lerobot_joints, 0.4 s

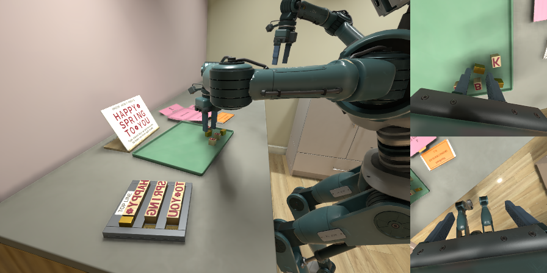R joints 127 37 -99 104 -58 97 -114, 394 -135 277, 0 0 -100, 0 -100 0, 110. L joints 85 48 -88 96 -94 88 40, 488 233 44, 0 -1 -100, -13 -99 1, 33. Torso joints 328. Base. Camera 60 784 338, 57 -70 -43, -77 -64 3
{"right_j1.pos": 127.3, "right_j2.pos": 37.0, "right_j3.pos": -98.7, "right_j4.pos": 103.5, "right_j5.pos": -58.0, "right_j6.pos": 97.0, "right_j7.pos": -113.9, "right_grip.pos": 100, "left_j1.pos": 84.6, "left_j2.pos": 47.7, "left_j3.pos": -88.2, "left_j4.pos": 95.8, "left_j5.pos": -93.6, "left_j6.pos": 87.6, "left_j7.pos": 40.4, "left_grip.pos": 30, "t1.pos": 328.4, "forward.pos": 0.0, "left.pos": 0.0, "turn_left.pos": 0.0}

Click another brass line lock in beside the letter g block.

{"right_j1.pos": 127.3, "right_j2.pos": 37.0, "right_j3.pos": -98.7, "right_j4.pos": 103.5, "right_j5.pos": -58.0, "right_j6.pos": 97.0, "right_j7.pos": -113.9, "right_grip.pos": 100, "left_j1.pos": 83.2, "left_j2.pos": 47.5, "left_j3.pos": -88.8, "left_j4.pos": 95.5, "left_j5.pos": -94.7, "left_j6.pos": 86.1, "left_j7.pos": 40.4, "left_grip.pos": 30, "t1.pos": 328.4, "forward.pos": -0.2, "left.pos": -0.1, "turn_left.pos": 0.0}
